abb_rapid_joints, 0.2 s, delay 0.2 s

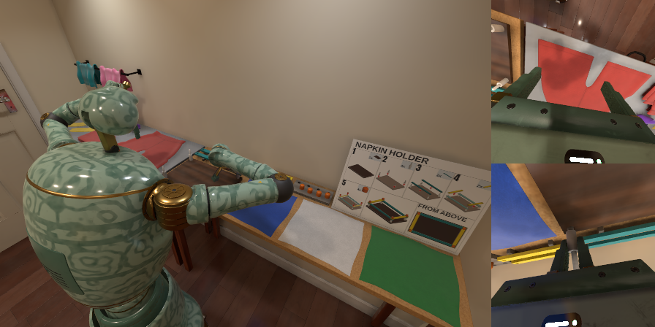R joints 100 48 -89 127 79 -103 117, 561 -183 53, 61 -3 -79, 6 100 1, 16. L joints 125 74 -81 118 164 -143 104, 432 356 190, 0 0 -100, 0 100 0, 110. Torso joints 173. Base. Camera -167 -610 687, 73 39 -57, 47 -88 0
T_ROB_R: MoveAbsJ [100.1,48.0,-88.7,127.3,79.1,-102.9,116.9], vmax, fine, tool0;
T_ROB_R: g_MoveTo 16.2;
T_ROB_L: MoveAbsJ [125.0,73.8,-81.2,117.7,163.8,-143.1,103.8], vmax, fine, tool0;
T_ROB_L: g_MoveTo 110.0;
Set_torso [173.2];
Set_base [0.0,0.0,0.0];

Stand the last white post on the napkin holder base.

T_ROB_R: MoveAbsJ [98.5,47.8,-89.3,126.8,76.7,-101.9,116.6], vmax, fine, tool0;
T_ROB_R: g_MoveTo 0.0;
T_ROB_L: MoveAbsJ [124.9,73.7,-81.2,117.6,163.8,-143.1,103.8], vmax, fine, tool0;
